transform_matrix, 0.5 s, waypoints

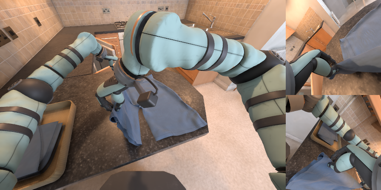R 312 83 1133, 1 0 -100, 11 99 0, 0, tips 14 35 103, 18 47 105, 4 48 105. L 679 173 1033, 0 0 -100, -68 73 0, 0, tips 13 -36 103, 17 -48 105, 5 -46 104. Base. Head 0 39. Camera 149 1 1363, 69 0 -73, 0 -100 0
right matrix: -0.994 0.105 0.007 0.312 0.105 0.994 -0.003 0.083 -0.007 -0.002 -1.000 1.133; gripper: 0.000; thumb: 0.014 0.035 0.103; index: 0.018 0.047 0.105; middle: 0.004 0.048 0.105
left matrix: -0.733 -0.680 0.001 0.679 -0.680 0.733 -0.002 0.173 0.000 -0.002 -1.000 1.033; gripper: 0.000; thumb: 0.013 -0.036 0.103; index: 0.017 -0.048 0.105; middle: 0.005 -0.046 0.104
base: 0.000 0.000 0.000
head: 0.002 0.680

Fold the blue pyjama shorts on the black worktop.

right matrix: -0.994 0.105 0.008 0.312 0.105 0.994 -0.006 0.084 -0.008 -0.005 -1.000 1.134; thumb: 0.017 0.066 0.084; index: 0.016 0.025 0.093; middle: 0.004 0.035 0.099
left matrix: -0.733 -0.680 0.002 0.679 -0.680 0.733 -0.003 0.173 0.001 -0.003 -1.000 1.033; thumb: 0.018 -0.068 0.083; index: 0.017 -0.024 0.092; middle: 0.004 -0.037 0.099
base: 0.016 -0.050 0.000
